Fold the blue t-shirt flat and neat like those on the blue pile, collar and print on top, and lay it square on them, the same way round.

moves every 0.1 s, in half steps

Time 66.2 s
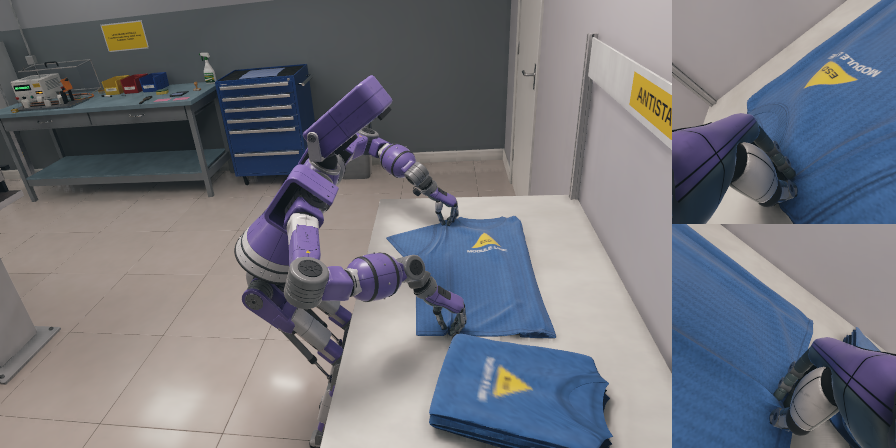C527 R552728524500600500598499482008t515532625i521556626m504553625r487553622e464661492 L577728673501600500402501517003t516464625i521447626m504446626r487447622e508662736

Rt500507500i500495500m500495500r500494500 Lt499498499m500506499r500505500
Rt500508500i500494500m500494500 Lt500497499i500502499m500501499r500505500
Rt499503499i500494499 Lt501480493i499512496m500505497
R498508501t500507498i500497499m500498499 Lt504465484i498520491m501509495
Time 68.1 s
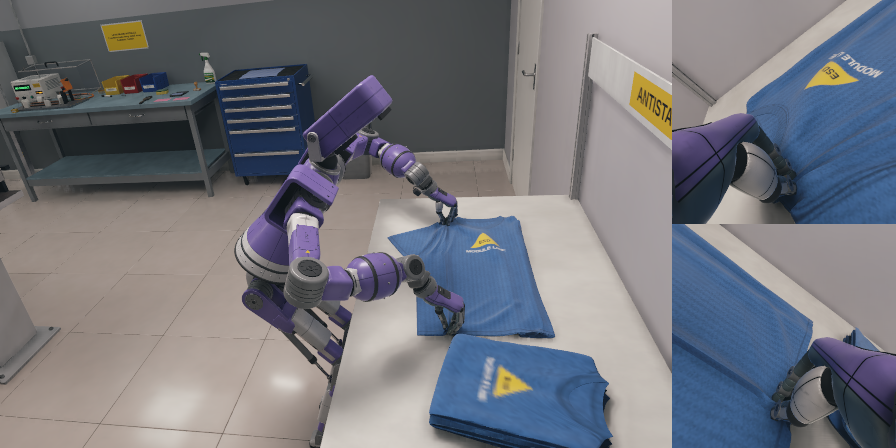C527 R552728524501600500598499482000t516537626i522553626m505550626r487547622e464661492 L577728673501600500402500517000t516462625i521449626m503450625r487453622e508662736

hold
hold
hold
R502502499 L500500500m501514492
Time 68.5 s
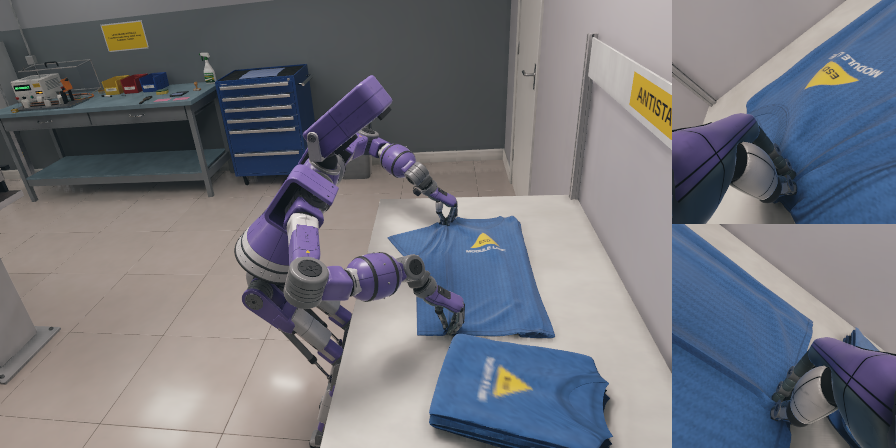C527 R552728524501600500598499482000t516537626i522553626m505550626r487547622e464661492 L577728673500600500402500517000t516462625i521448626m504449625r487453622e508662736

R504494499 L503494501
R507484497 L508486499
R511476496 L513476499
R517468495 L518468497
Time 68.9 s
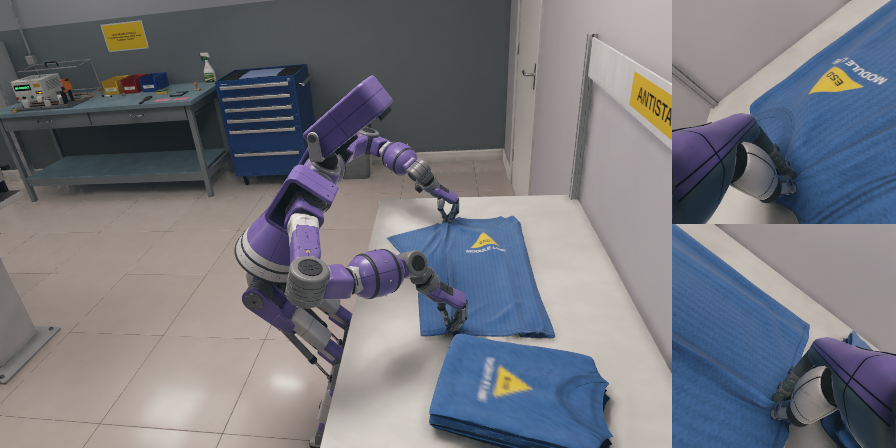C527 R554724524500600500598500482000t516537626i521552626m505550627r487547622e464661492 L579724673500600500402500517000t516462625i521448626m504450625r487453622e508661736

R524464495 L526462496
R532460494 L533460496
R538460492501500502500 L539460495
R541460490 L541460495
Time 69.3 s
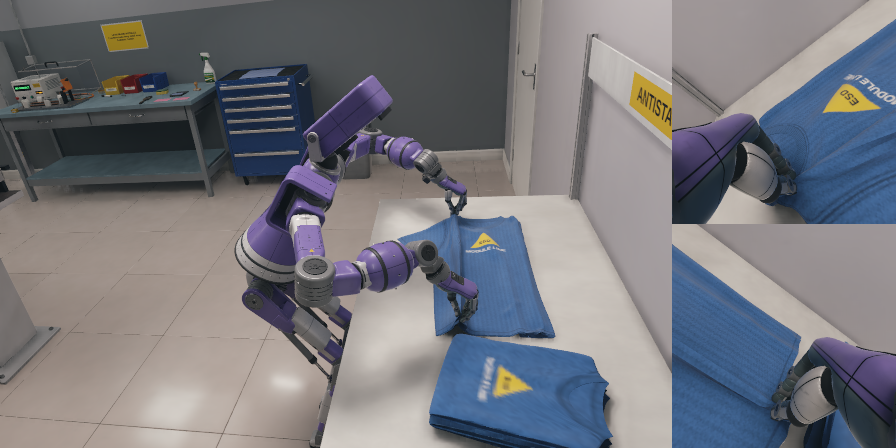C527 R561715522499600500598501482000t516537626i521552626m505550627r487547622e469661493 L586715672500600500402500517000t516462625i521448626m504450625r487453622e512661734

R541462490 L541462495
R534470493 L535470495
R528476494 L528476495500500500500t507465477m501509495
R516486496 L516486498
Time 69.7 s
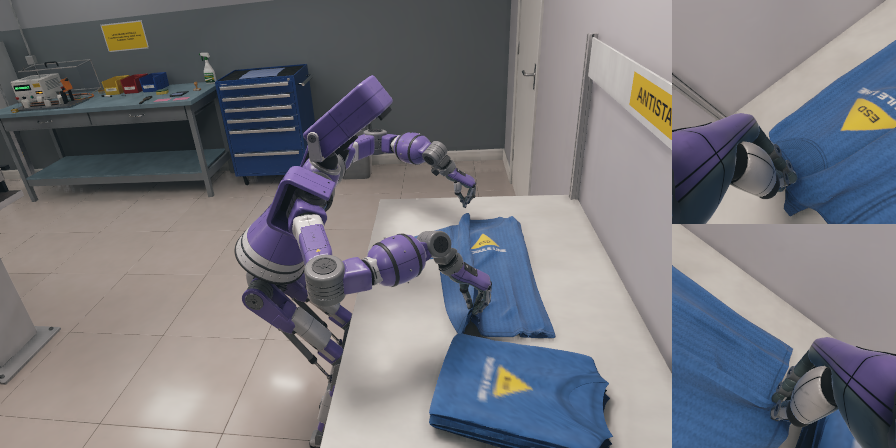C527 R568709521499600500598501482000t516537626i521552626m505550627r487547622e475662494 L593709671500600500402500517000t514451622i522452625m504454623r487453622e517662731

hold
Lt501506503i499498501m500496503r500496500
R500500500
Li499499500m500496502
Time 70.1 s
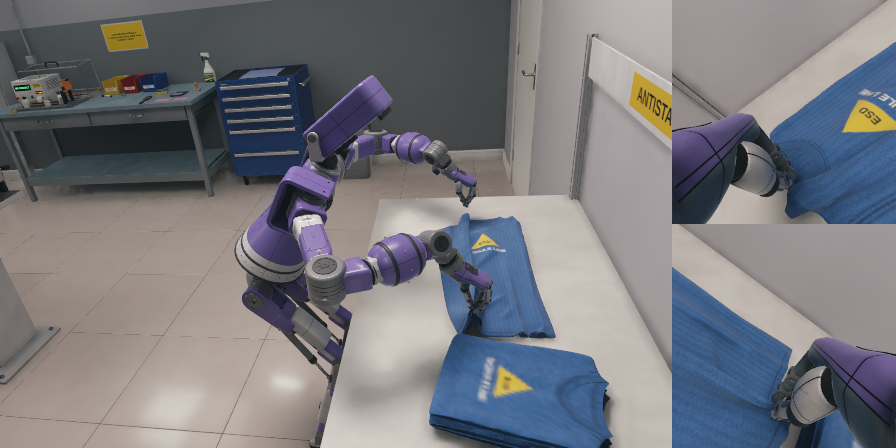C527 R568709521499600500598501482000t516537626i521552626m505550627r487547622e475662494 L594709671500600500402500517000t514453623i522447626m504453624r487450622e518662731

Lt502495498i499507497m500499500
Lt502493497i499509497
Lt502492495i499509496m500501499
Lt501497498i499506498m499499501
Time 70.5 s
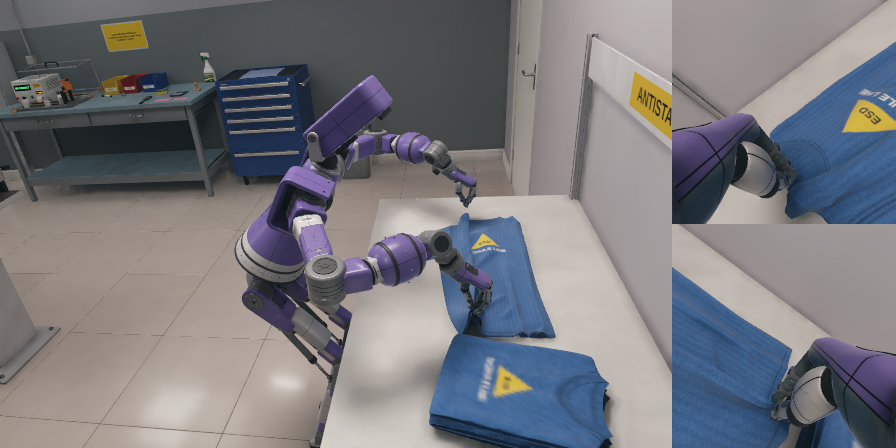C527 R568709521499600500598501482000t516537626i521552626m505550627r487547622e475662494 L593709671500600500402500517000t514452622i522448626m504452624r487449622e518662731

Lt500502499i500503499m499498501
Lt500502500i500502500m499497502
Lt500502500
hold
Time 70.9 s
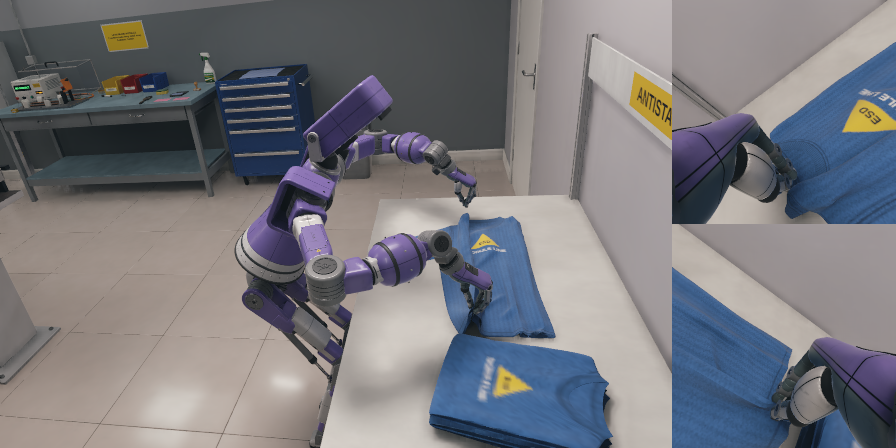C527 R568709521499600500598501482000t516537626i521552626m505550627r487547622e475662494 L593709671500600500402500517000t514454622i523449626m503452624r487449622e518662731

L497500497t500502500i500501500m499496502r500499500
L488502492t499509501i501494501m498491502r500494500
L479504485t499519501i501485501m499487502r500492500
L470504478t500522501i501481501m500483501r501488500
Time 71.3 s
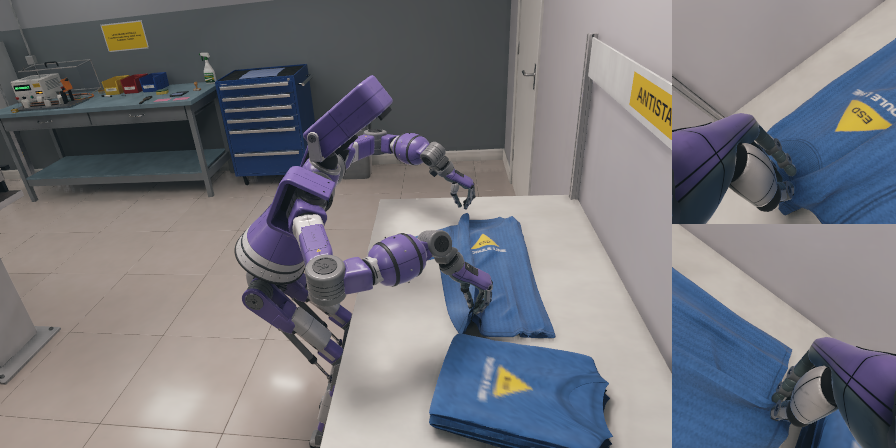C527 R568709521499600500598501482000t516537626i521552626m505550627r487547622e475662494 L590710669500600500402500517012t513467623i524439627m502441626r487442622e517662731

L465508475i499485500m501488500r500491500
L462514474t501507500i498494499m501492499r500490500
L462520474
L467524476t501499501
